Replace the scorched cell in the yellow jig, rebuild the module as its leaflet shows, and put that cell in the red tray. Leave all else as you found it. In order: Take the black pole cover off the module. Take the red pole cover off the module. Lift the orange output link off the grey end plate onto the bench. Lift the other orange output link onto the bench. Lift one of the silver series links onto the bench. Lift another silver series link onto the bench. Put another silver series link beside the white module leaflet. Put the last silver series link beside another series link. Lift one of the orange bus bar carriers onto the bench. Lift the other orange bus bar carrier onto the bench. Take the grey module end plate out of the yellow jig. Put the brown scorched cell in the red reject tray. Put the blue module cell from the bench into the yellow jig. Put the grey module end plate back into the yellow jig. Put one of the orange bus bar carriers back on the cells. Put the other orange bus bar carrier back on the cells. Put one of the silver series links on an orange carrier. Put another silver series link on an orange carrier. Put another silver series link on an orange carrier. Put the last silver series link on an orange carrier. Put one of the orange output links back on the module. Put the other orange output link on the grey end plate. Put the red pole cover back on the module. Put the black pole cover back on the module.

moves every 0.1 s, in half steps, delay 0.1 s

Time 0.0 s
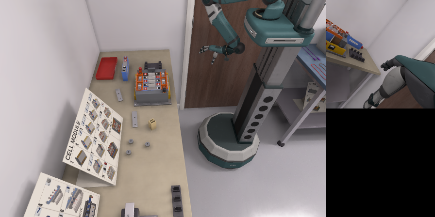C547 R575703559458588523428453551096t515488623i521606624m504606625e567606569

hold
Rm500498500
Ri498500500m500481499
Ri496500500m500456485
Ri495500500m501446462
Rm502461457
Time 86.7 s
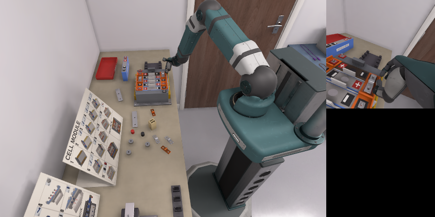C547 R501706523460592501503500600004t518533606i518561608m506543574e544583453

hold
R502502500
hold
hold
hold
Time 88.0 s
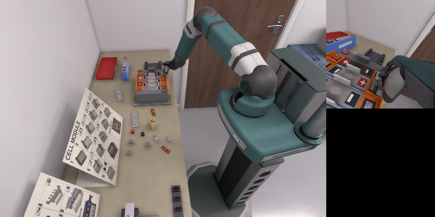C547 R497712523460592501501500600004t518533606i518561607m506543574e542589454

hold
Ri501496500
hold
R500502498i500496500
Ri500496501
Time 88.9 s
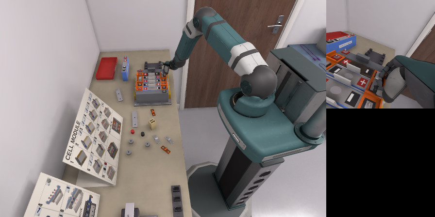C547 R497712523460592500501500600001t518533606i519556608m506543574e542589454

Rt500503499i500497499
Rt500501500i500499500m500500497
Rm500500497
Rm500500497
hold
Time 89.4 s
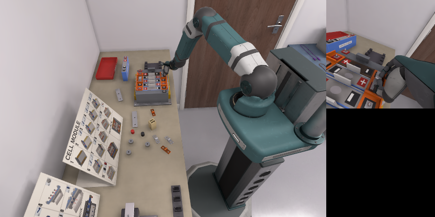C547 R497712523460592501501500600000t518534606i519556608m506543569e542589454

hold
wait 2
R500496500
R500490500
R500480500t500502500i501497499
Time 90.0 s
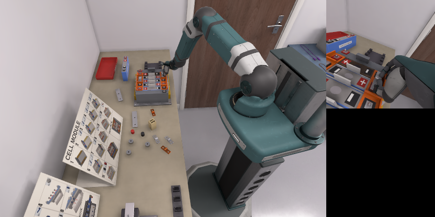C547 R497711523460592500501500600001t518534606i519556608m506543568e542589454

R500472500
R500468500
R500472500
R498478500
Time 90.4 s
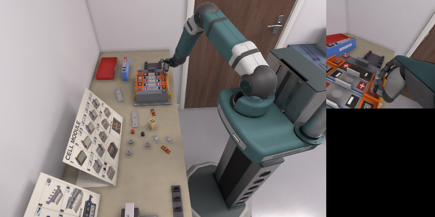C547 R497706523460592501501500600000t518534607i519556608m506543568e542584453

R498486500
R498490500
hold
hold
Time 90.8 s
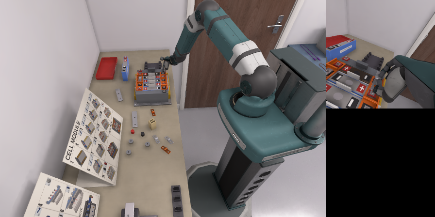C547 R497703523460592501501500600000t518534607i519556608m506543568e543582452

hold
R486494486500496500500
R467486470500492500500
R446488451500488500500
R428496438500484500500
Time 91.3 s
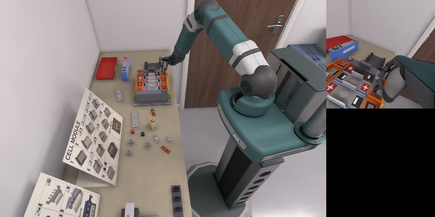C547 R494702520460592499498500600000t518534607i519556608m506543568e541580450

R419500429500482500500
R416500428500480500500
R416500426500480500500
R416500426498480500500t500503498i500497498m500501499
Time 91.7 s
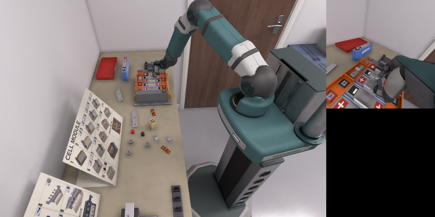C547 R478701506461592495485500599000t518534607i519556608m506543568e533578444

R414498424498480500500t500503499
R414498424500480500500
R414500424500480500500t500503499
R416504426500482500500i501496498m500500499
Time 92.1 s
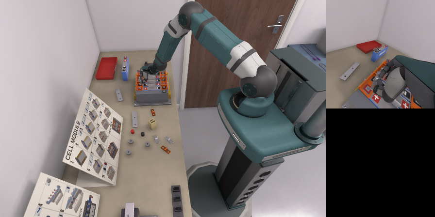C547 R459701488463592488469500595001t518535606i519556608m506544567e522579435

R416514428500482500500i500497499m500500498
R418524427500482500500i501496498
R419534429500482502500t501504498m500500498
R423544431500484502500t501505498i501495497
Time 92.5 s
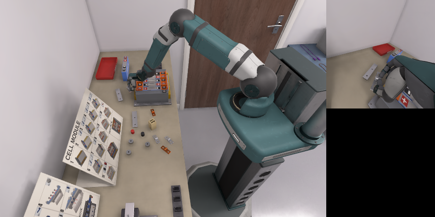C547 R444704474465592483458500591000t518535606i519556608m507544566e515583429

R439562444500488500500m500501498
R458576460500490500500
R476578477
R491572491m500500499
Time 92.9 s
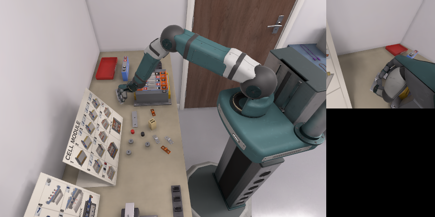C547 R431716463467592480449500586001t518535607i519555608m507545564e508596424

R500564498
R502556500
R502546502i501496498
R502534502t500503499i500498499m500500501
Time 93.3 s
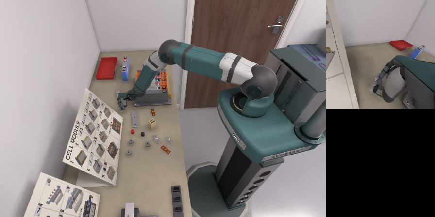C547 R430730461467592479448500586001t518535607i519555608m507545563e506610424

R502524502t500502499m500499502
R500516500m500499503
Rm500499503
Rt500503499
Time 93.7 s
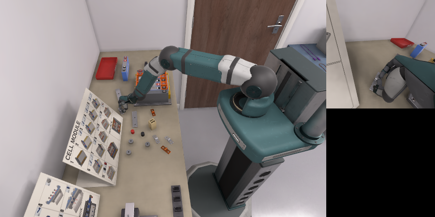C547 R430736461466592480448500586000t518534606i519555608m507544565e506615424

Ri501497499
Rt500504498m500501499
Rt500503499
Rt500501500i500499500m500500499
Rt500499500i500501500m500499501
Rt500496502i499504500
Rt500494502i499506500
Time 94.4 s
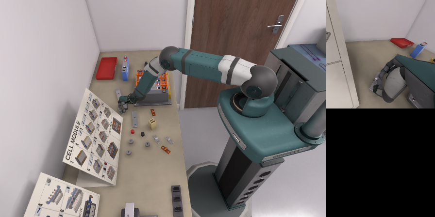C547 R430736461466592480448500586000t519534606i519555608m507544566e506615424

R500502500t499492501i498510500m500500504
Rt499497499i499507500m500500506
Rm500500506
R500498500
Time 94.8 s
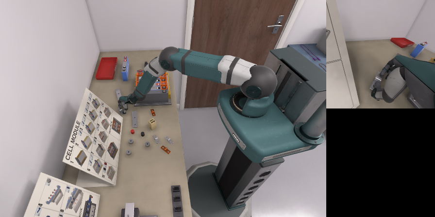C547 R430736461466592479448500586013t518527607i517565608m507543570e506616424

R500492500m500500502
R502484500
R507480503
R511480506500502500500
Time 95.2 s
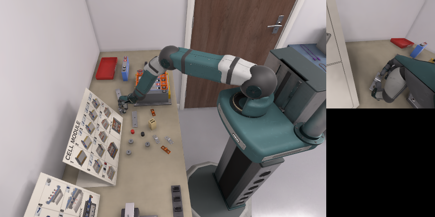C547 R430735461466592480448500586012t518528607i517566608m507543574e506614424

R513484508
R516488510500504500500
R513492508
R507494505
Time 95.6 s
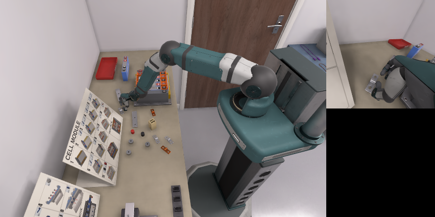C547 R433731463466592480450500587012t518528607i517566608m507543574e507609426

R502496502
hold
hold
R500482500t500505500i500495500
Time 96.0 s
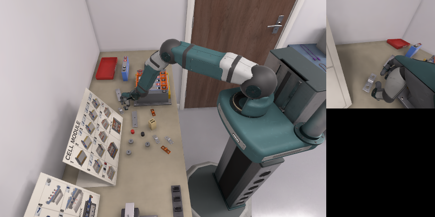C547 R434731464466592480450500587012t518528607i517566608m507543574e507608426

R500462500t500504499i500497499
R500440500t500504500i500496500
R503428504498502500500t501503498i501496498m500500499
R513420520498508502500t500501500i500498500m500500501
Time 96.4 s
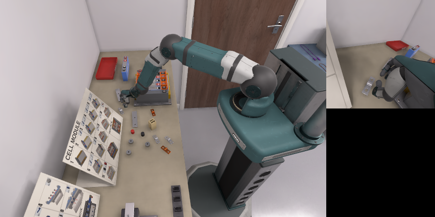C547 R434723464466592481450500587007t518532606i518563607m507543574e508601426

R526422539497514507500t500501499i500497499m499500500
R539432559497520509500t500499501i500501501m500500501
R547448572496524511500t500501499i500498499m500500499
R552466579496528513500t500499501i500501501m500500501
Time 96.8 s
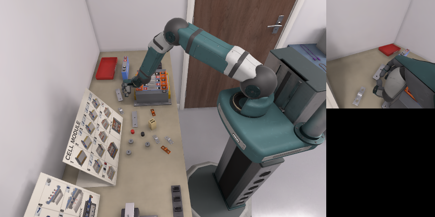C547 R440706474459589483461499592004t518533606i518560607m506543574e515585430

R555480583496528513500
R555490587496528515500
R558498588496528515500
R560500588498528514500
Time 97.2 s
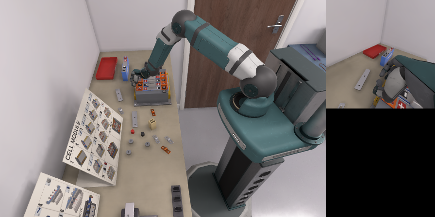C547 R449702489448585489479499598004t518533606i518561608m506543575e520584435

R557500585498526514500
R549504570498522512500
R536508553499516510500
R521514533501510506500
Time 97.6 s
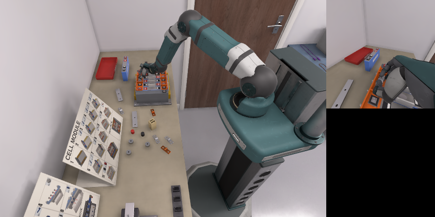C547 R459702506439579498498500600005t518533607i518561608m506543575e526588443

R513522516
R507520505500502500500
R504514501
hold
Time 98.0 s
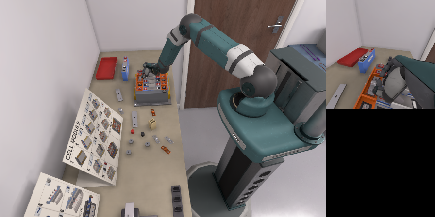C547 R462705511437577501502500600005t518533607i518561608m506543575e527592445

hold
hold
R500500500
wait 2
R486506502500498500500
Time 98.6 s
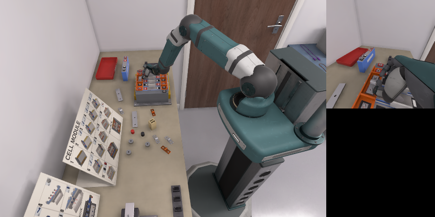C547 R462706511437577501502500600005t518533607i518561608m506543575e527593445

R476514502
R476520502500498500500
R484520500
R492516499
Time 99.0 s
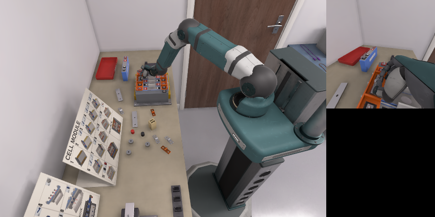C547 R458709511436577500501500600004t518533606i518561608m506543575e525597445

R500516498500500500500
R500514500t498499501
Rt497498502
Rt496498503
Rt496497503
Rt496502503i500495500
R500508500t497503502
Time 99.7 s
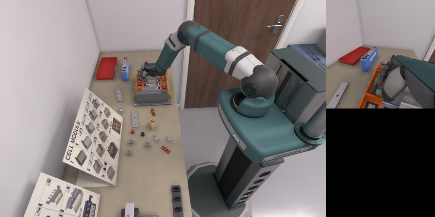C547 R458710511436577500501500600003t520534605i518561608m506543575e525599445

R500504500t498503502i501495500
R500504500i501495500
Rt498501501i501495500
Rt498501501i500500499
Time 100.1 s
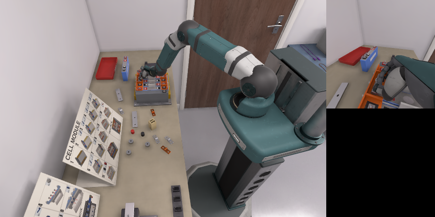C547 R458710511436577500501500600000t520537606i519555608m506543575e525598445

Rt498502501
Rt498503501
Rt498503501
Rt498503501
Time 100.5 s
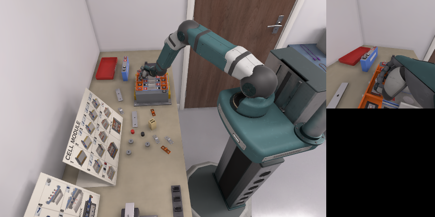C547 R458710511436577500501500600000t520541606i519556608m506543575e525598445

R500504500t498499500
R500498500t498500499i500497499m500500498
R500490500t499502498i501495498m500500497
R500478500i501495498m500500497
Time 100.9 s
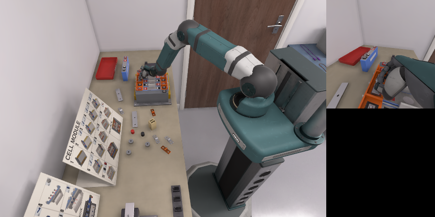C547 R458709511436577500501501600000t518541605i519554607m506543573e525597445

R500470500m500500497
R500470500t500503499m500500497
R500474500m500500497
R500482500i500497498m500500497
